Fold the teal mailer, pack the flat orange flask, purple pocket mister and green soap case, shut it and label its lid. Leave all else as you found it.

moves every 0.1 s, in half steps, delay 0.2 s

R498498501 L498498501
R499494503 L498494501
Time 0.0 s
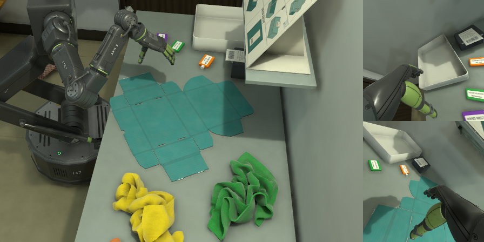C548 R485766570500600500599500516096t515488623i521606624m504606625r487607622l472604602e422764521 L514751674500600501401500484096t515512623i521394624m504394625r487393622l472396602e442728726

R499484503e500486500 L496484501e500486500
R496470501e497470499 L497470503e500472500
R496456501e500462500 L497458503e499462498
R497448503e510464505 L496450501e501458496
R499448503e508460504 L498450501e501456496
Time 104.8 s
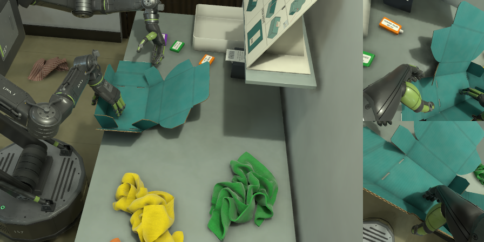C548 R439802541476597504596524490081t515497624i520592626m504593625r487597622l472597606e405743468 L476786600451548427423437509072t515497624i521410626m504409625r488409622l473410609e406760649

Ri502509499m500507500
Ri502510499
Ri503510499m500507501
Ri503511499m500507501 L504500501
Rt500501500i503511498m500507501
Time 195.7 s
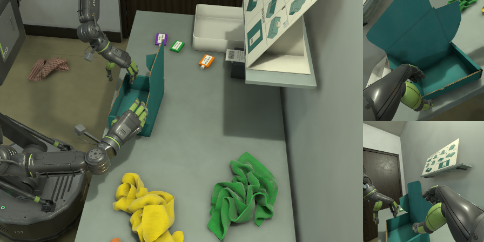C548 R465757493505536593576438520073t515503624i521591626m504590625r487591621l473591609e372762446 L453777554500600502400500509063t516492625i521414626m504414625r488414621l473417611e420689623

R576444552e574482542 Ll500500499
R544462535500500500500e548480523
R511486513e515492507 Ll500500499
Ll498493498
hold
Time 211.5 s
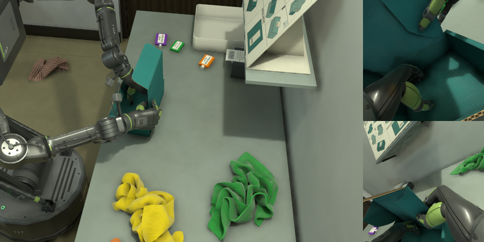C548 R484775518519534592598500480006t516526625i522546624m504547625r488548621l472550609e382754448 L471803548501600500403501523066t515493625i521413626m504413625r488412621l474415610e426724622

Rt500482499i500535498m500524501l500523501 Lt500501500
Rt499484498i499523498m500518500 Lm500499500
Rt499494500i498507500r500508500l501508500 Lm500501500
Rt500500501i499498501
Rt501503501
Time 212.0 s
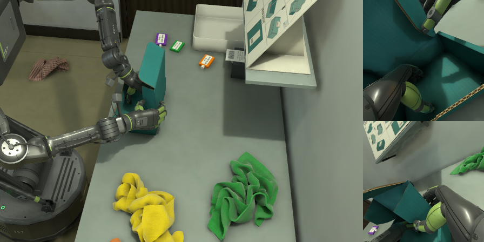C548 R484776518519534592598500480053t515507624i522578624m504573625r488571622l472575610e382754448 L472803548501600500403501523078t515500624i521408626m504406625r488407621l473406607e426724622

Rt501504500
Rt501504500
Rt500503500
Rt500503500
hold
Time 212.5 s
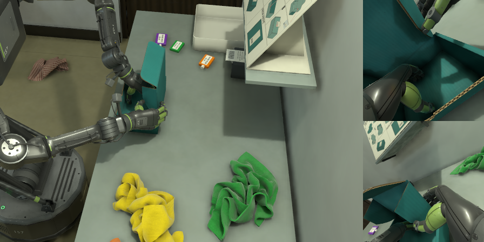C548 R484776518519534592598500480052t515509624i521576625m504575625r488575622l472577610e382754448 L472803548501600500403501523077t515499624i521408626m504407625r488407621l473406607e426724622

Rt500507500
Rt500507500
Rt500507500
Ri500498500m500499500
Rt501509499i500495500m500497500
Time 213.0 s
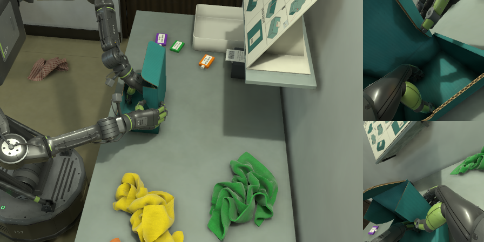C548 R484775518519534592598500480046t515514624i521576625m504575625r488576622l472577610e382754448 L472803548501600500403501523077t515499624i521408626m504407625r488407621l473406607e426724622

Rt501514497i499492499m500496499
Rt501510498i499494499m500496499r500493500l500493500
Rt500503500i500497500m500496500r500491500l500491500
Rt499496502i500499501r500492500l500492500
Rt499497501r500499500
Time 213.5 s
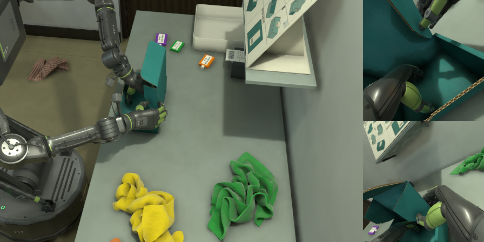C548 R484775518519534592598500480029t516527623i521570624m504572624r488574622l472576610e382754448 L472803548501600500403501523077t515499624i521408626m504407625r488407621l473406607e426724622

R497498499t500499500i500499500m500498500r500499500l500497500 L497502503
R493498486t500501500l500497499 L494514506
R486498467 L490526508502500499500
R479498448t500500501l500499500 L490528508503500501500
R473498431t500499500
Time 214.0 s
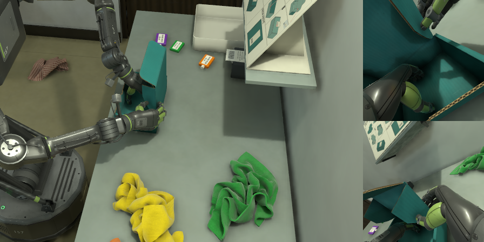C548 R484775517519534592598500480030t515523624i521568625m504568625r488568622l472566609e381755448 L472804548502600500403502523077t515500624i521408626m504407625r488407621l473406607e426724622

R467498425t500494500i500507500m500507500r500508500l500512500
R453496427t500495500l501511500 Lm500502501
R428492445l500509500 Li501499499
R408488462496498499500e414464450 L492524507
R405484459482496498500 L492510507m500502501
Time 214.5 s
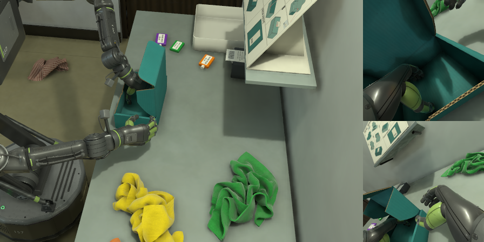C548 R475775498520534592598500479039t515520624i521574625m504573625r488574622l472574609e369757441 L471804548501600500403501523077t515499624i521408626m504406625r488407621l473406607e426725622

R414482448467494497500 L492490507
R428482441454490495500 L494456506t499501500e501470508
R439482435447488495500 L492418503e499446509
R444482433445488494500 L482402504m500499500e496438514
R444484433442490493500 L465406510
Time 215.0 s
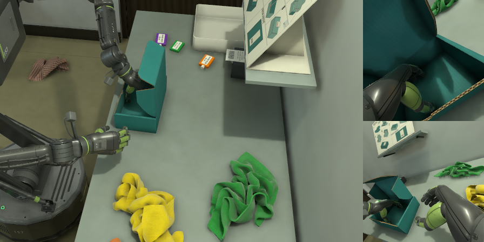C548 R452772484517554583599493484042t515519624i521575625m504575625r488576622l472577609e347740428 L471800549501600501403501523077t515499624i521407625m504408626r488407621l473406607e426722623

R445486435443490495500 L441422519
R445486435443488495500 L428444536
R446486436445488494500 L446462564500504500500e477468567
R446488436445490494500 L472476588500508500500e467478588
R446490436445490494500 L492484603501508502500e459490599
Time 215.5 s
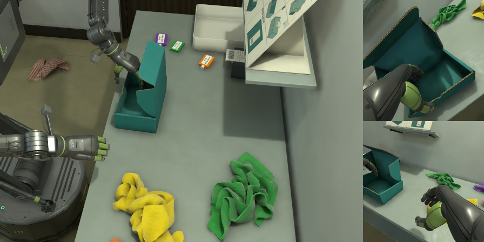C548 R437770463514588545599483501042t515519624i521575625m504575625r488576622l472577609e334717425 L459778553502600501403501523077t515499624i521407625m504407626r488407621l473406607e424708632

R450490443449490495500 L506488606501508502500e452496598
R470494468470494498500 L518492604501510502500e447500591
R490498491 L529494600500510500500e447504578
L544498595500510500500
L558500579500510500500
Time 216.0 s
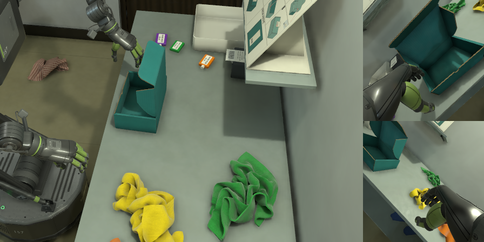C548 R424768447517598503597483518042t515518624i521575625m504575625r488576622l472577609e323699430 L457774579501600501405501530077t515499624i521407625m504407626r488407621l473406607e411705658

L577502543500510500500
L591506504500510500500
L594508471500510500500e550504438
L592510455502508499500e554504424
L591508451501508497500
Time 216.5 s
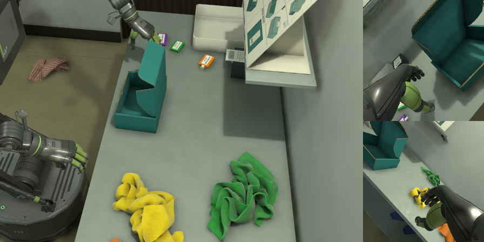C548 R424768447517599503597483518042t515518624i521575625m504575625r488576622l472577609e323700430 L475774595501600500408501539077t515499624i521407625m504407626r488407621l473406607e408707664

L580506455499508498500
L546504473499506498500
hold
hold
hold
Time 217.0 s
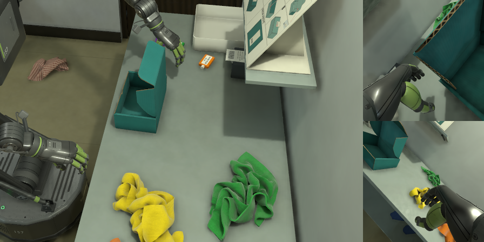C548 R425768446516599504597483518042t515518624i521575625m504575625r488576622l472577609e323699430 L497777583501600501411500546077t515499624i521407625m504407626r488407621l473406607e420712645

hold
hold
R498498501 L497498499
R497498499
hold
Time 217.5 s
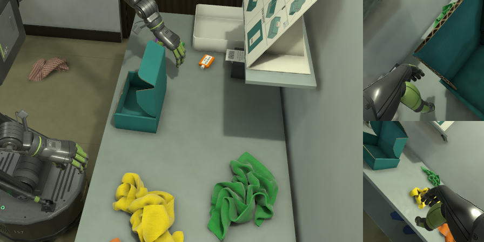C548 R425768446517599504597483518042t515519624i521575625m504575625r488576622l472577609e323699430 L497777583501600501411501546077t515499624i521407625m504407626r488407621l473406607e420712645

L499498503
hold
hold
B503503500
B509511500
R499496504 B518522499
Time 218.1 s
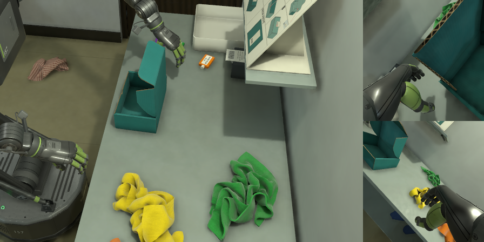C548 R424768446517599503597483518042t515518624i521575625m504575625r488576622l472577609e323699430 L497777583501600501411501546077t515499624i521407625m504407626r488407621l473406607e420712645

B527532499
B534540499
B537545499
B538546499
B536543499
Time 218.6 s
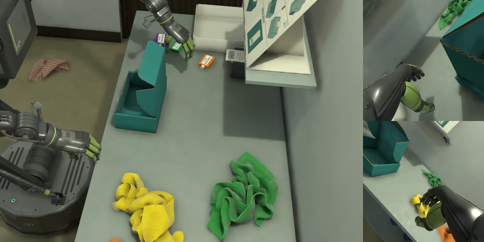C548 R436768458517599503597483517042t515518624i521575625m504575625r488576622l472577609e335699442 L509776595502600501411501546077t515499624i521407625m504407626r488407621l473406607e432712658

B533539499
B527532499
B519523499
B510512500
hold
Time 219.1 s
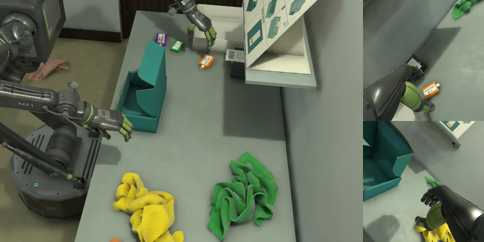C548 R457768479516599503597483517042t515519624i521575625m504575625r488576622l472577609e355699463 L531777616501600500412501547077t515499624i521407625m504407626r488407621l473406607e453712678

hold
hold
hold
hold
hold
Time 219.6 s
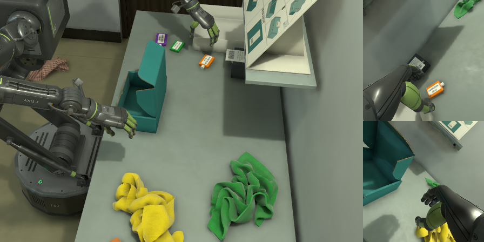C548 R459768481517599503597483517042t515518624i521575625m504575625r488576622l472577609e357699466 L532776617502600501412501547077t515499624i521407625m504407626r488407621l473406607e456711681

hold
hold
hold
hold
L523546498499498503500
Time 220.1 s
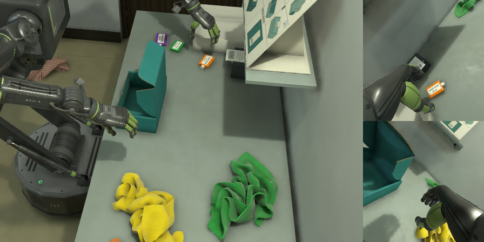C548 R459768481517599503597483517042t515518624i521575625m504575625r488576622l472577609e358699466 L533777618501600500412501547077t515499624i521407625m504407626r488407621l473406607e456712681

L542586494499496503500
L530568494
L510520499
hold
hold
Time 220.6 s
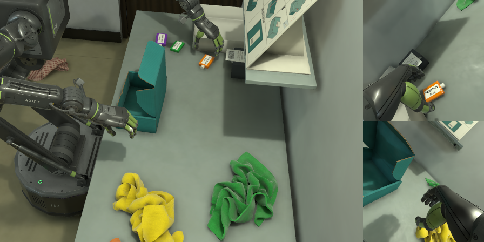C548 R460768481516599503597483517042t515518624i521575625m504575625r488576622l472577609e358699466 L539789617500600500411500545077t515499624i521407625m504407626r488407621l473406607e459721674

hold
hold
L500530500t500499500i500502501m500501500r500501500
L500558500
L496562501e503528484
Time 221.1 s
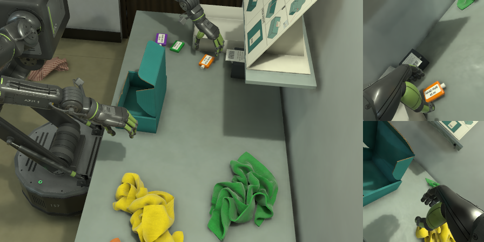C548 R459768481517599503597483517042t515518624i521575625m504575625r488576622l472577609e358699466 L539789617500600500411500545077t515499624i521407625m504407626r488407621l473406607e459721674

L499546503
L499532503
L496524501
L498512501
hold
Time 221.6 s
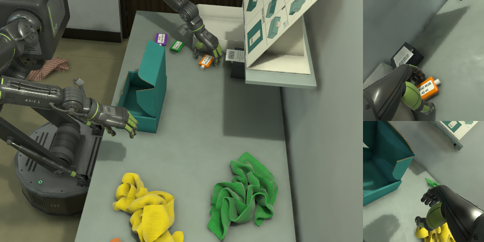C548 R459768481517599503597483517042t515518624i521575625m504575625r488576622l472577609e358699466 L539803617500600500411500545075t515499624i521409626m504408626r488408621l473406607e460728671

L497502503
hold
Lt500495500i500503500m500505500r500505500l500504502
hold
Lt500495500i500503500m500505500r500505500l500504501
Lt500495500i500503500m500505500r500505500l500506501
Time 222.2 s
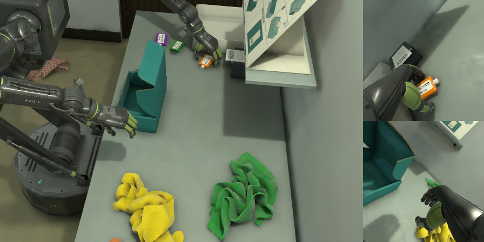C548 R459768481517599503597483517042t515518624i521575625m504575625r488576622l472577609e358699466 L539804617501600500411501545071t515496624i521410626m504410625r488411621l473408608e460729670

Li500503500m500505500r500505500l500506500
Lt500496500i500503500m500505500r500505500l500505500
Lt500495500i500504500m500505500r500505500l500504500
Lm500505500r500505500l500505500
Lt500496500i500504500m500505500r500505500l500505500
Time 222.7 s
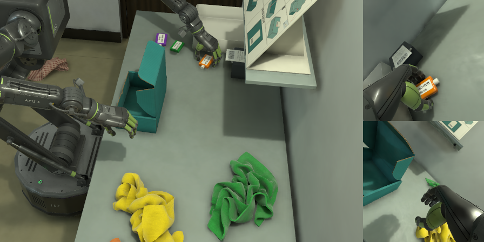C548 R459768481517599503597483517042t515518624i521575625m504575625r488576622l472577609e358699466 L539804617501600500411501545060t515491624i521414626m504417625r488418621l473417609e460729670

Lt500496500i500504500m500505500r500505500l500504500
Lt500496500i500504500m500505500r500505500l500505500
Lt500495500i500505500m500505500r500505500l500505500
Lt500495500m500505500r500505500l500505500
Lt501500500i500505500m499500500r500499500l500505500
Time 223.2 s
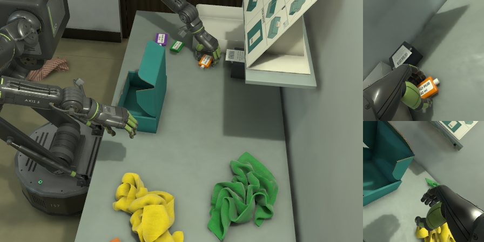C548 R459768481517599503597483517042t515518624i521575625m504575625r488576622l472577609e358699466 L539804617501600500411501545050t515486624i521418626m504425625r488426621l473425609e460729670

Li500505500m500499500l500505500
Li500505500l500505500
Li500506500l500505500
Lt499500500i500506500l500505500
Li500506500l500505500
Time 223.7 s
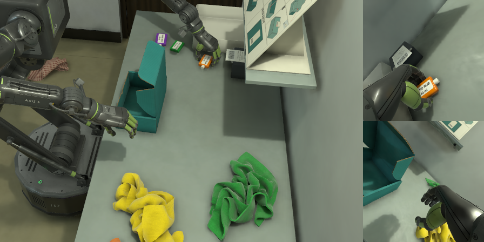C548 R459768481517599503597483517042t515518624i521575625m504575625r488576622l472577609e358699466 L539804617501600500411501545047t516487624i521423626m504425625r488426622l473433609e460729670

Lt500497500i500502500l499497500
Lt501490499i499505499m500502500r500501500l500492500
Lt501483498i499508498m500504499r500502500l500493500
Lt501481497i499511498m500505499
Lr500502500
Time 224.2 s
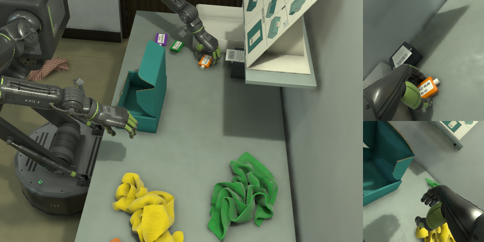C548 R459768481517599503597483517042t515518624i521575625m504575625r488576622l472577609e358699466 L539804616501600500411501545044t515485624i521425626m504425625r488426622l473431609e460729670

Lt501481497i500513498m500506499r500503499l500501500
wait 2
L499476503
L499444503
L494412502
L484400502e492440526
